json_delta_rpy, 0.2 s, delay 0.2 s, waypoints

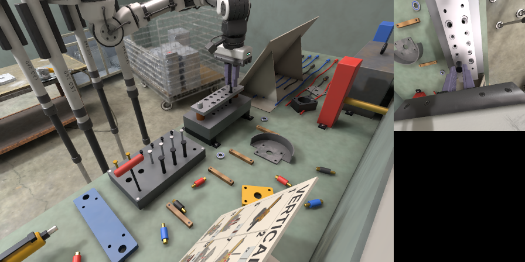R 721 53 1006, 0 1 -100, -97 25 0, 15. Base. Camera 966 -596 1343, -41 67 -62, 87 48 -5

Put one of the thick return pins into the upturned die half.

{"arm": {"position": {"x": 0.4, "y": 0.4, "z": -25.5}, "rotation": {"roll": 0.0, "pitch": -0.4, "yaw": 0.7}, "grip": 0.09}, "base": {"forward": 0.6, "left": 0.0, "turn_left": 0.0}}
